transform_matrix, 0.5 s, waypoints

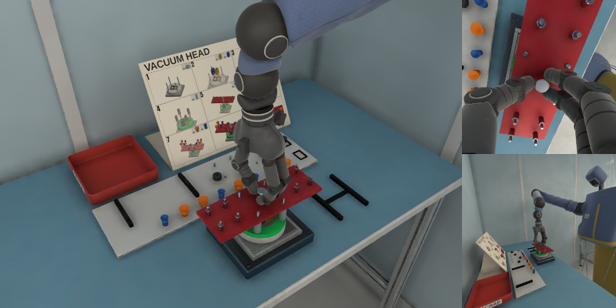R 641 -84 146, -6 -4 -100, -94 -34 7, 12, tips 0 -18 176, 15 17 179, -15 16 178. Base. Camera 101 261 755, 70 -35 -63, -45 -89 0
matrix: 0.338 -0.939 -0.060 0.641 -0.941 -0.337 -0.040 -0.084 0.017 0.070 -0.997 0.146; gripper: 0.012; thumb: 0.000 -0.018 0.176; index: 0.015 0.017 0.179; middle: -0.015 0.016 0.178
base: 0.000 0.000 0.000

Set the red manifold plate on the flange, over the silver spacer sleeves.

matrix: 0.338 -0.939 -0.061 0.641 -0.941 -0.336 -0.040 -0.084 0.017 0.071 -0.997 0.146; gripper: 0.024; thumb: 0.000 -0.025 0.176; index: 0.015 0.022 0.178; middle: -0.015 0.023 0.178
